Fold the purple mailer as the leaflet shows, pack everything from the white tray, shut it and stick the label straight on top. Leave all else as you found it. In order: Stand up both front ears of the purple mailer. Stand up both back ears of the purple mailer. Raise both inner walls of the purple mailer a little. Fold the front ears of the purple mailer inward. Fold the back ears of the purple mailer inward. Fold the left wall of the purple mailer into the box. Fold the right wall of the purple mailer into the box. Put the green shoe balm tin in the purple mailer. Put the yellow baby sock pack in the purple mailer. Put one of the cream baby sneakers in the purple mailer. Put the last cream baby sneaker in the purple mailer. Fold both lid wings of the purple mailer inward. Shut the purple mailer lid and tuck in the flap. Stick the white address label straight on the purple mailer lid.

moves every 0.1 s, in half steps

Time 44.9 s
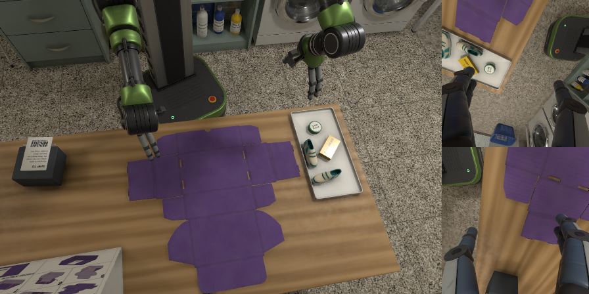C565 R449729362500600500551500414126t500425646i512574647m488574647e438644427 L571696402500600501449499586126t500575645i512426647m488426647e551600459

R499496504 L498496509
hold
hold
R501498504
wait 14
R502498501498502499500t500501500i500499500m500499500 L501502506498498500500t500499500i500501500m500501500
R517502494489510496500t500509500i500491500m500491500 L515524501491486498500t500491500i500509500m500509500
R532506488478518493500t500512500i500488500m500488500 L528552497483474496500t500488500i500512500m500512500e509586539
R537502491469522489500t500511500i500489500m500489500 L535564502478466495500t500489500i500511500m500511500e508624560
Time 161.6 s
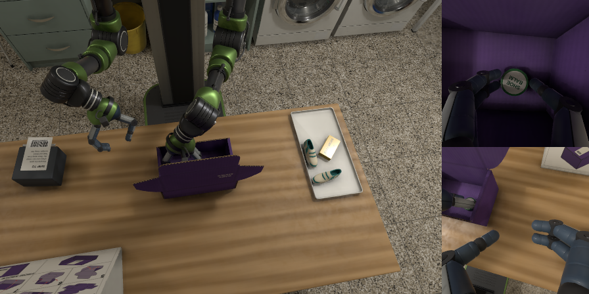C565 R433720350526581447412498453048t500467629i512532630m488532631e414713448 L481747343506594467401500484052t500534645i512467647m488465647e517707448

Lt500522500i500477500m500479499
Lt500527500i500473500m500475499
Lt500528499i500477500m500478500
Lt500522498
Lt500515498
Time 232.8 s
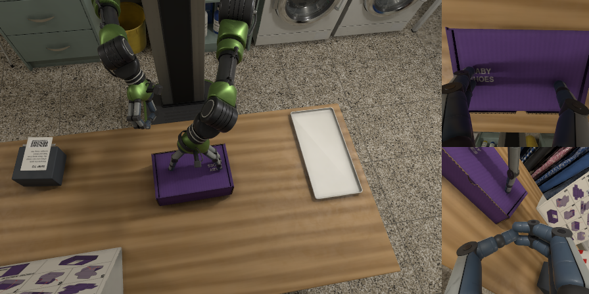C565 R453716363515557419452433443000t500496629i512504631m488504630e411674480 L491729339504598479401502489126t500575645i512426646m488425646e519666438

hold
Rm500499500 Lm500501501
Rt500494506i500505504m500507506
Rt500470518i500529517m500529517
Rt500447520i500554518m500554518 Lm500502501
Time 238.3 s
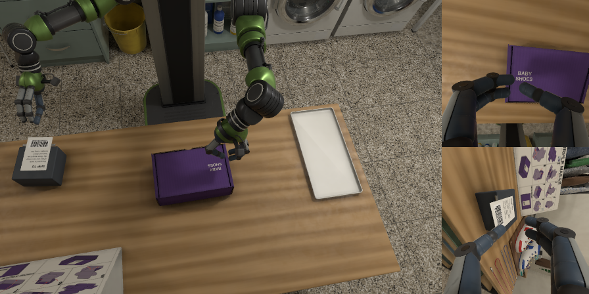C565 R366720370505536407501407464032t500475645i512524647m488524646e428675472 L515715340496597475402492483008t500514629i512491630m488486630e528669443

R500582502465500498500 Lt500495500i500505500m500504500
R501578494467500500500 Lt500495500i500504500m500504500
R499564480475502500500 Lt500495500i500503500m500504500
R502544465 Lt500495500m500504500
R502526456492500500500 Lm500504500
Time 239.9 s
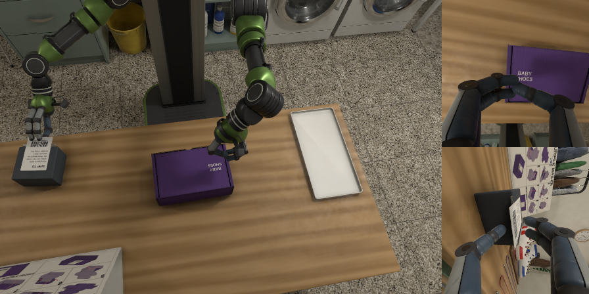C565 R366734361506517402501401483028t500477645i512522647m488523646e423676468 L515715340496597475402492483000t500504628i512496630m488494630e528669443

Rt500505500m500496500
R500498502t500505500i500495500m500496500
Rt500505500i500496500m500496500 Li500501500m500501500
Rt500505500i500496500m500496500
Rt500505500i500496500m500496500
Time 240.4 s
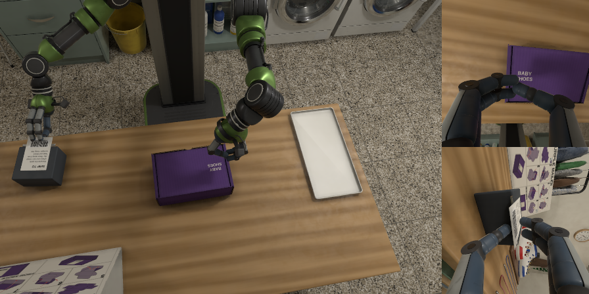C565 R366734361506517402501401483016t500484645i512516646m488517646e423676468 L515715340496597475402492483000t500504628i512496630m488494630e528669443

Rt500505500i500496500m500496500
Rt500505500i500496500m500496500
Rt500505500i500496500m500496500
Rt500505500i500496500m500496500
Rt500505500i500496500m500496500
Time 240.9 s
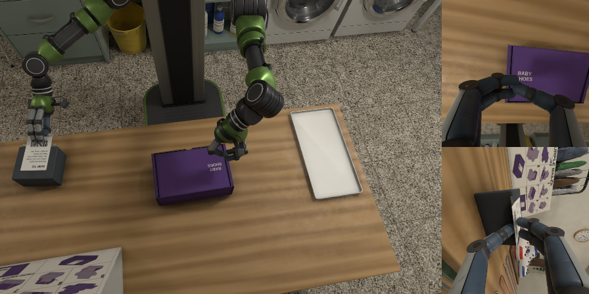C565 R366734361506517402501401483002t500491646i512510646m488511646e423676468 L515715340496597475402492483000t500505628i512496631m488495630e528669443

Rt500504500i500495500m500496500 Lt500499500
Ri500495500m500496500
Rt500501500i500501500m500496500
Ri500501499m500495500
Rt500505498i500496498m500498499
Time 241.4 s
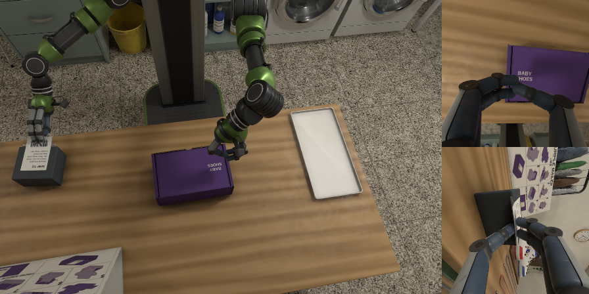C565 R366734361506517402501401483000t500493646i512509647m488508647e423676468 L515715340496597475402492483000t500504628i512496631m488495630e528669443

Rt500510495i500491497m500495497
Rt500514493i500488496m500492496
Rt500514493m500491496
R501494504m500491496
R501476512
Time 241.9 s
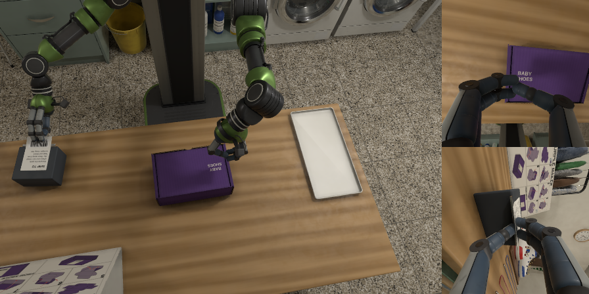C565 R366734361506517402501401483000t500494645i512507647m488507646e423676468 L515715340496597475402492483000t500504628i512496631m488495630e528669443

R501452520
R501414520
R505386513
R522374497502498501500
R545382481503496503500
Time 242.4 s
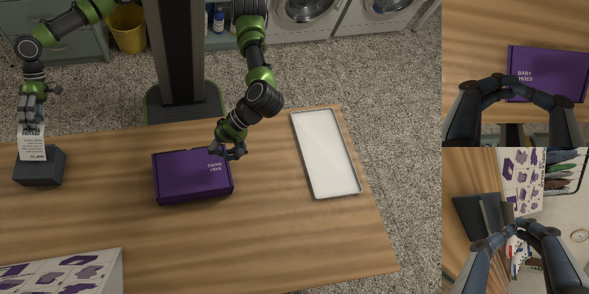C565 R368715363506518402501402482000t500495645i512507647m488508646e427675472 L515715340496597475402492483000t500504628i512496631m488495630e528669443

R578412463503494505500
R603444449503492505500
R620468441505490505500 Lt500500499
R625480440506488507500 Lt500500499
R630484441506488507500 Lt500500499
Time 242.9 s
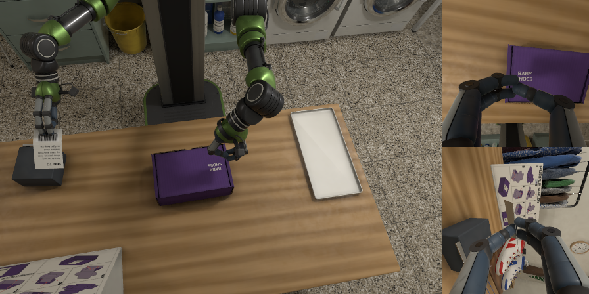C565 R386706354510522403505403478000t500495645i512507647m488508646e426674478 L515715340496597475402492483000t500504628i512496631m488495630e528669443

R633486444506488507500
R636488449505490505500 Lt500499500
R637490455505490503500
R639492463506492501500
R641494471506494501500
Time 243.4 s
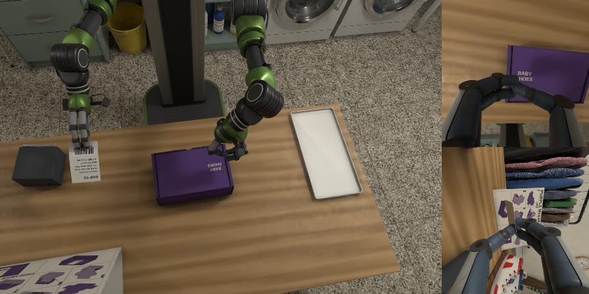C565 R416704343515527405510404474000t500495645i512507647m488508646e419675478 L515715340496597475402492483000t500504628i512496631m488495630e528669443

R643496479506494501500
R644496484504496499500
R646498492505498497500
R646500499505498497500
R646502502505500497500t500512494i500489495
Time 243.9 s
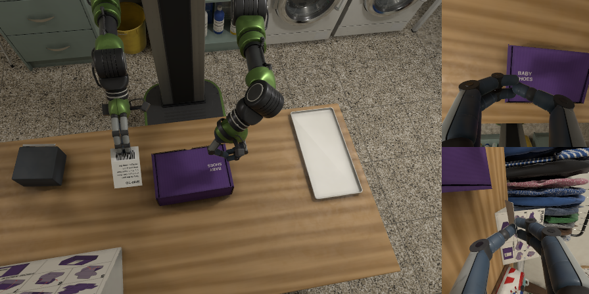C565 R445704340517531406510405471000t500495645i512507647m488508646e414676471 L515715340496597475402492483000t500504628i512496631m488495630e528669443

R647502504505500497500
R647500504505500495500
R645500505505500495500
R645500507505500495500
R635502507505500495500
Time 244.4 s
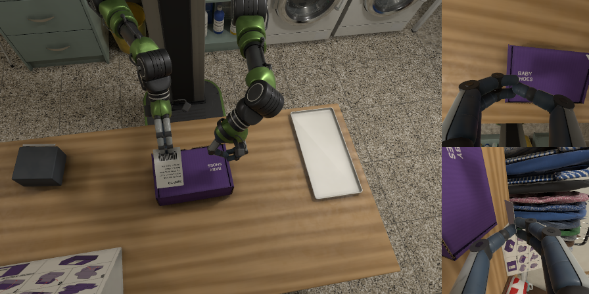C565 R474705341516533407507406467000t500495645i512507647m488508646e418676460 L515715340496597475402492483000t500504628i512496631m488495630e528669443

R596500506
R552500504 Lt500499500i500501499
R519498504
hold
Lt500500499
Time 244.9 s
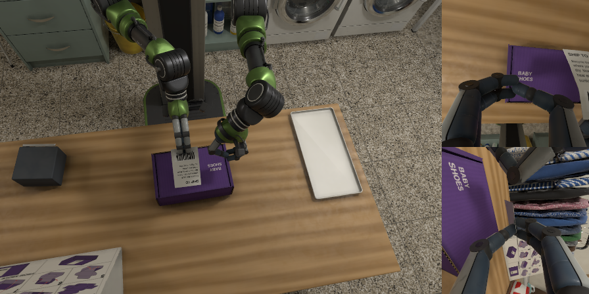C565 R484705341517534408506406466000t500495645i512507647m488508646e422676455 L515715340496597475402492483000t500504628i512496630m488495630e528669444

Lt500500499
Lt500500499
Lt500499500
R500506502
R499528502
R499548504
R499558504504500501500
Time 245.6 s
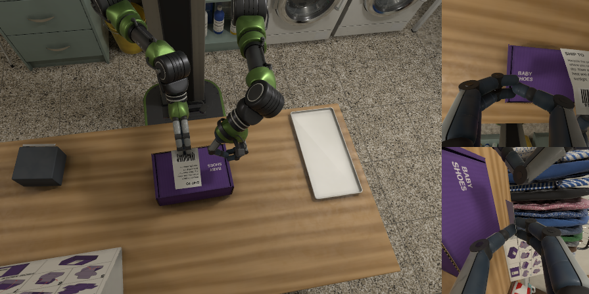C565 R484708341517534408506406466000t500495645i512507647m488508646e422676455 L515715340496597475402492483000t500504628i512496630m488495630e528669443

R498556509509498502500
R497548513515498503500t500511495
R496540519519500504500
R497536521524500505500
R497536521526500504500
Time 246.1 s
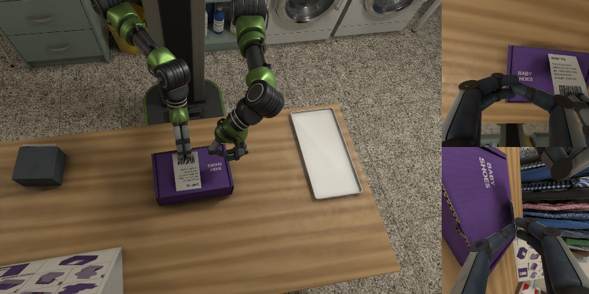C565 R483718344517543411508410457000t500495645i512507647m488508646e422676454 L515715340496597475402492483000t500504628i512496630m488495630e528669443

R496536519530500505500 Lt500500499
R497532515530500505500 Lt500500499
R498522509523500503500 Lt500500499
Lt500499500
hold
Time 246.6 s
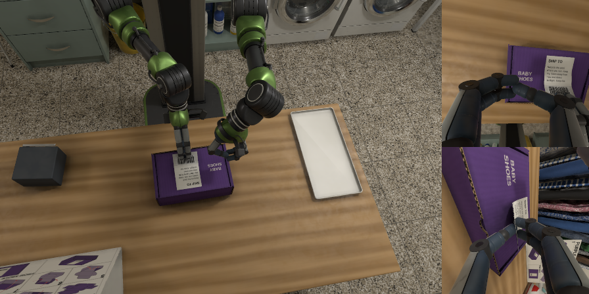C565 R483725346515558420510419443000t500495645i512507647m488508646e425675451 L515715340496597475402492483000t500505628i512496630m488495630e528669443

hold
hold
hold
hold
hold
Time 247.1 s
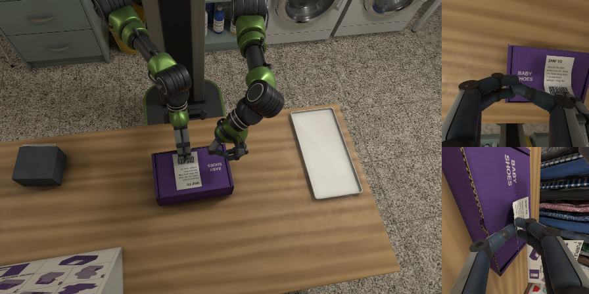C565 R483725346515559421510419442000t500494645i512506647m488508646e425675450 L515715340496597475402492483000t500504628i512496630m488495630e528669444

Ri500488494
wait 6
Li500500499
Lt500500499i500500499
Lt500500499i500501500
L498500500t500499500i500501500
L475504489502498508500t500499500
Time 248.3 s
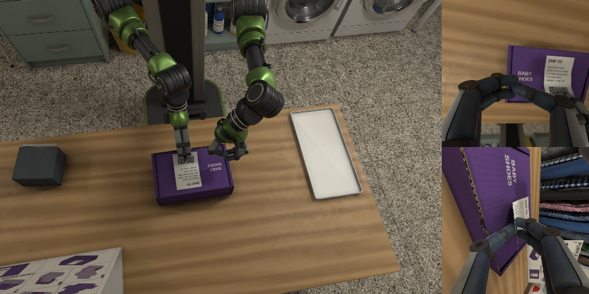C565 R483725346515559421510419442000t500494645i512506646m488507646e425675450 L515715340496597475402492483000t500504628i512496630m488495630e528669443

L441512475507494519500
L411518463511490528500
L393522457514488532500
L389524454512488534500
L387524455512488534500
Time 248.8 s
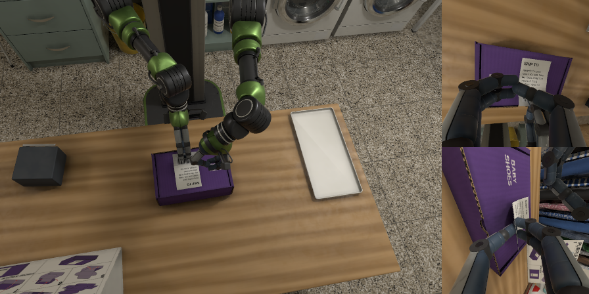C565 R483725346515559421510419442000t500494645i512506646m488507646e425675450 L499718333481596481406477476000t500504628i512496630m488495630e525664435

L391526456512488534500
L396528459512490532500
L417536468508490525500
L444546480504494518500
L471552490
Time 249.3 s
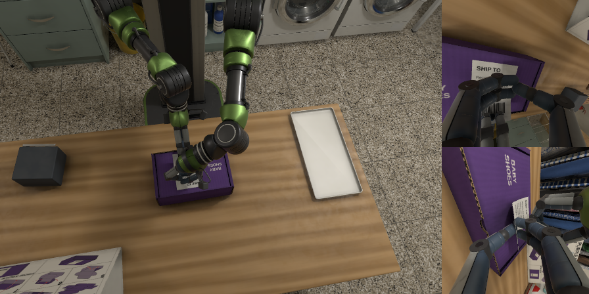C565 R483725346515559421510419442000t500494645i512506646m488507646e425675450 L479725325464592486414461468000t500504628i512496630m488495630e521655421

L487552497
L496540501
hold
hold
hold
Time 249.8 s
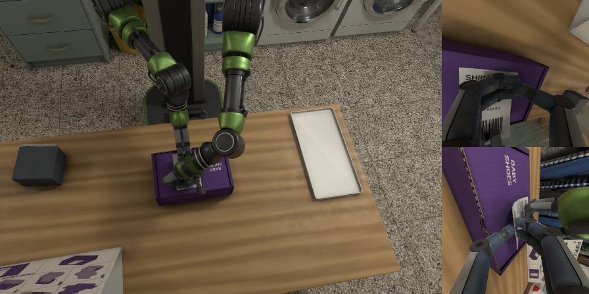C565 R483725347515559420510419442000t500494646i512506646m488507646e425675450 L478731324462592485414460468000t500505628i512498629m488496629e520650416

Lt500499500
Lt500499500i500498501
Rt500510496i500489495m500492496 Lt500500499
R500498502t500504498i500495498m500496498
Rt500499500i500501500m500501500
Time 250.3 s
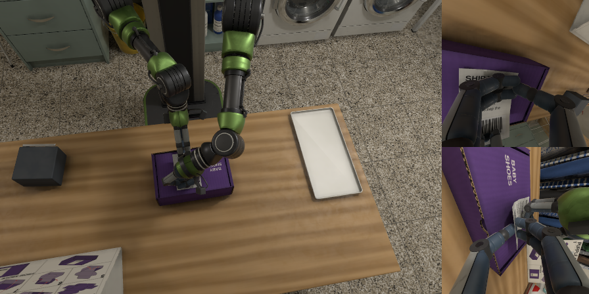C565 R483725346515559420510419442000t500494646i512507646m488507646e425675450 L478731324463592485414460467000t500505628i512498629m488496629e520650415

Rt500498500i500502500m500502500
R500498500502500501500t500497500i500503500m500503500
R500496500t500496500i500504500m500504500
Rt500489499i500509500m500510500
R500496500t500484499i500512500m500512500
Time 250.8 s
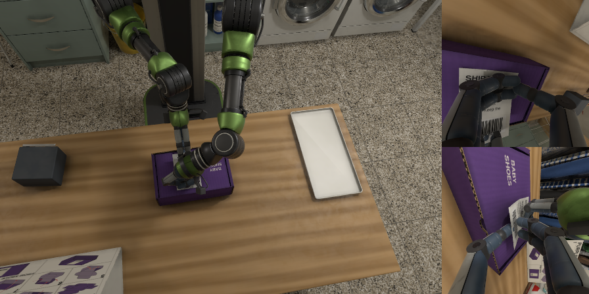C565 R483724346515559421511420442007t500488646i512511646m488512646e425675450 L478731324463592486414460467000t500505627i512498629m488496629e520650415

Rt500485498m500509500 Lt500500501
R499496502t500489498 Lt500500501i500497501
L498514509t500501500i500497502
R497496507502498501500 Lt500500499
Rt500499499
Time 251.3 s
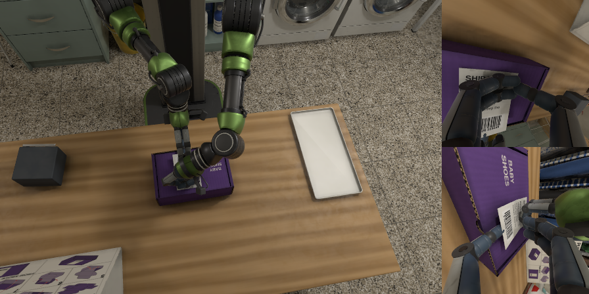C565 R483724345515559421511419442031t500473645i512521647m488521646e426675449 L478731324463592486414460467000t500506627i512498628m488496629e520650416

R496498511504500501500
R494496518506500501500t500501500
R492496529508500500500t500502500
R492498537509500502500t500503501
R492498543511500502500 Li500496502
